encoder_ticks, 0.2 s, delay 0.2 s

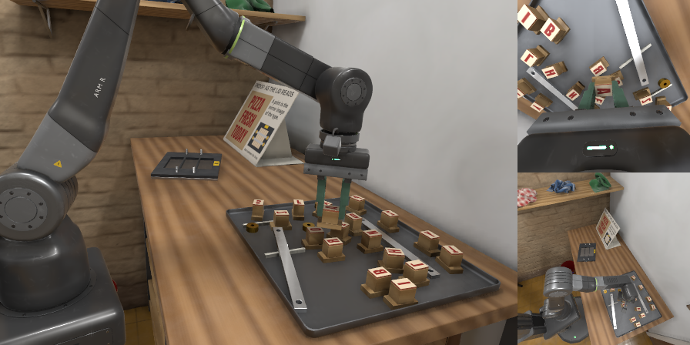R joints 18 35 78 -1 66 -61, 536 -222 95, 0 -1 -100, -70 72 -1, 29. Torso joints 444. Base. Camera 78 -677 365, 51 80 -31, 85 -52 5
2248,2445,2937,2042,2804,1349,29,444,0,0,2048

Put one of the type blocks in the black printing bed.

2113,2406,3004,2039,2772,1806,0,444,0,0,2048
